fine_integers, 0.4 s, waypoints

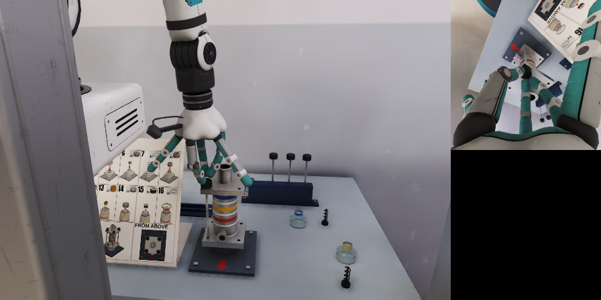R 341 -166 227, 6 -6 -100, 95 -31 7, 12, tips 0 -17 150, 113 -36 129, 7 14 148, -6 7 146, -112 -37 130. Base. Camera -326 -287 520, 94 11 -34, 11 -99 -1
34128,-16616,22657,24781,18013,200,1150,0,-1697,14968,11302,-3635,12912,658,1352,14825,-571,727,14594,-11209,-3655,12986,0,0,0

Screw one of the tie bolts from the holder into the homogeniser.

34158,-16681,22585,15795,26229,-347,542,0,-1024,14636,11217,-3625,12953,658,852,14625,-616,815,14603,-11335,-3677,12844,-2,5,1
